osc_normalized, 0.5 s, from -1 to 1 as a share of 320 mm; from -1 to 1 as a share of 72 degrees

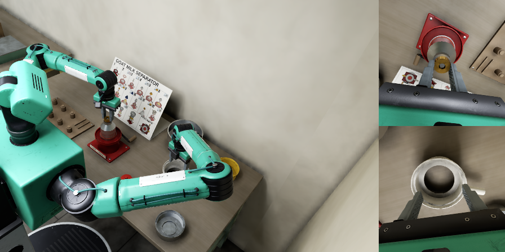R 562 -248 103, 0 -1 -100, -8 -100 1, 78. L 476 129 197, 0 1 -100, -30 95 1, 29. Base. Camera -201 -720 1171, 63 38 -67, 62 -77 15

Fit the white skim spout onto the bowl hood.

[0.000, -0.001, 0.000, 0.000, 0.000, 0.000, -0.42, 0.000, -0.001, 0.000, -0.002, -0.001, -0.811, 0.56, 0.000, 0.000, 0.000]
